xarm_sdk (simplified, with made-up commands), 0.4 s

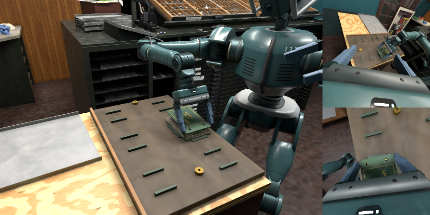R 436 -130 94, 25 43 -87, 87 -50 0, 99. L 439 106 336, 37 -83 -42, -88 -45 13, 110. Base. Camera 1039 117 490, -74 -48 -47, -55 84 2
right.set_servo_cartesian([436.0, -130.2, 93.5, 180.0, -30.0, 60.3])
right.set_gripper_position(768)
left.set_servo_cartesian([438.5, 105.9, 335.7, 163.3, -63.9, -47.7])
left.set_gripper_position(850)
base.move(0.0, 0.0, 0.0)

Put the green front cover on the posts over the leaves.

right.set_servo_cartesian([436.6, -128.5, 84.2, 179.5, -29.8, 60.1])
right.set_gripper_position(724)
base.move(-0.1, 0.1, 0.0)
